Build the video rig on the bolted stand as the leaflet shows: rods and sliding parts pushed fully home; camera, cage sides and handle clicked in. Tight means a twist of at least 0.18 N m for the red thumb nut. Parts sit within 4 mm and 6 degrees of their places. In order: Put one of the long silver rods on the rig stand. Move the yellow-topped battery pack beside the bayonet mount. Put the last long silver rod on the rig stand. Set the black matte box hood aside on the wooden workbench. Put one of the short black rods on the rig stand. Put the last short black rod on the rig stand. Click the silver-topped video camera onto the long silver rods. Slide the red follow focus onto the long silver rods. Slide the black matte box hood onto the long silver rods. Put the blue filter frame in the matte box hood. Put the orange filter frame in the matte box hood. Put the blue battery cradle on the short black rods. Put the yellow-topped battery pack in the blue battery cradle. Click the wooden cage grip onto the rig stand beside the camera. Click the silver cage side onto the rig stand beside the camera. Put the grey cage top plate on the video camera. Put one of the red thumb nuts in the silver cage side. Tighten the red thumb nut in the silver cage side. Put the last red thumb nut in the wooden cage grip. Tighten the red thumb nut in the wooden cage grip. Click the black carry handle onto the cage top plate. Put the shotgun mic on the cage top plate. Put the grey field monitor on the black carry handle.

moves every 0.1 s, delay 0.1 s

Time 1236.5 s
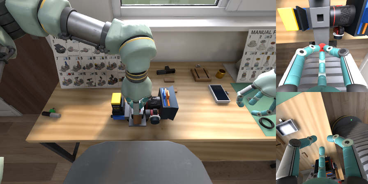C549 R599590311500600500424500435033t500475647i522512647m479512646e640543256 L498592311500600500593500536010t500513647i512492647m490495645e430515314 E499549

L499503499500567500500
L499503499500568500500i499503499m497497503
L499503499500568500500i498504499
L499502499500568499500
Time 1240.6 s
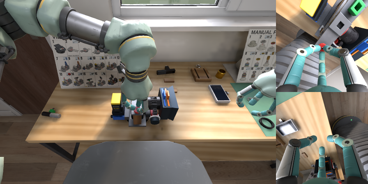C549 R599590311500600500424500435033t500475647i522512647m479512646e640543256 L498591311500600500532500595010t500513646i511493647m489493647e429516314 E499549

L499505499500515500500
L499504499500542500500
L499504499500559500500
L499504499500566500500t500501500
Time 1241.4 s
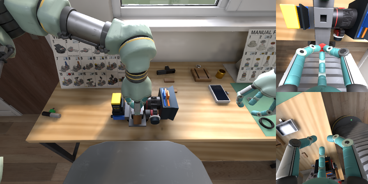C549 R599591311500600500424500435033t500475647i522512647m479512646e640543256 L498592311500600500590500544010t500513646i511493646m489494646e430514314 E499549

L499504498500568500500
L499504498499568500500
L499504498499567500500m500499501
L499504498499567500500
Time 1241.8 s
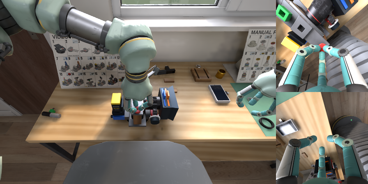C549 R599591311500600500424500435033t500475647i522512647m479512646e640543256 L498592311500600500594500466010t500512646i512493646m489494646e431512313 E499549

L499504497500567500500t500502501
L499504497500568500500m500498501
L499504497500568500500
L499504498499568501500t500500499i500502500m499498501
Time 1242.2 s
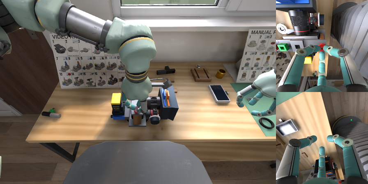C549 R599590311500600500424500435033t500475647i522512647m479512646e640543256 L498592311500600501541500409010t500514647i511492647m489494646e431510312 E499549

L498504498499567501500t500499500
L498504498499567501500t500499500i500503501
L498504498499567500500
L498504498500564500500i500503501e503498499
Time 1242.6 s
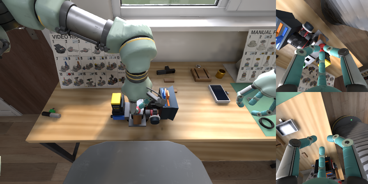C549 R599591311500600500424500435033t500475647i522512647m479512646e640543256 L498592311500600500464500407010t500513647i511492647m489494646e432509312 E499549

L497504498500545500500
L497504498500524501500i501503500
Li501503500
Lm500498501
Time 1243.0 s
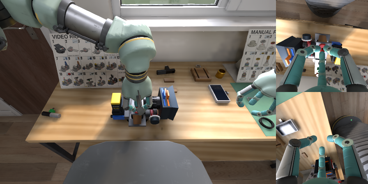C549 R599590311500600500424500435033t500475647i522512647m479512646e640543256 L498592311501600501418501442010t500513647i510493647m489494647e432508311 E499549

hold
L497503498
L497500498i501503500
L498497498499497500500m499498501
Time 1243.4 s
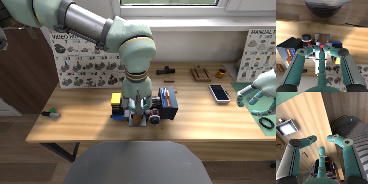C549 R599590311500600500424500435033t500475647i522512647m479512646e640543256 L498592311500600501418501443009t500513647i511494647m489493647e432508311 E499549

L498497498499479500500
L499497498500457500500i500499500
L499498499500441500500i500498500m499501500
L499498499500436500500m500502499
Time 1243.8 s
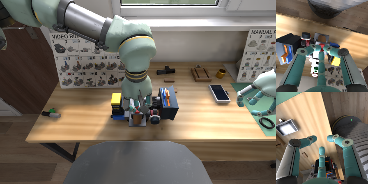C549 R599590311500600500424500435033t500475647i522512647m479512646e640543256 L498591311500600500432500427010t500513647i512496647m489492647e432508311 E499549

L499499499500434500500
L499499499500434500500i500499500
L499499499500434500500
L499499499500434500500
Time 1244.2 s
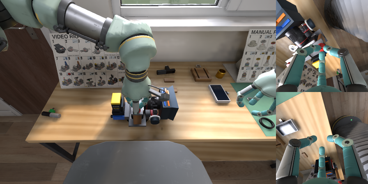C549 R599590311500600500424500435033t500475647i522512647m479512646e640543256 L498591311500600500504500400010t500513647i512494647m489493647e431509311 E499549

L499499499500434500500
L499499499500434500500e501501501
L499499499500434500500
L499499499501434500500
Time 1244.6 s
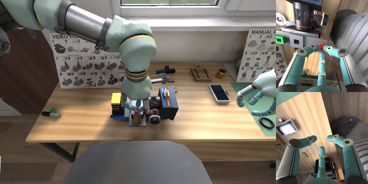C549 R599590311500600500424500435033t500475647i522512647m479512646e640543256 L498591311500600500574500433010t500513647i512493647m489494646e431510312 E499549

L499499498501434500500
L499499498500434500500
L499499499500434500500
L499499499500434500500
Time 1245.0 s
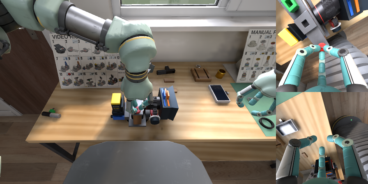C549 R599591311500600500424500435033t500475647i522512647m479512646e640543256 L498591311500600500600500507010t500513647i512493647m489494646e431511312 E499549

L499499499500434500500
L499499499500434500500
L499499499500434500500
L499499499500438500500
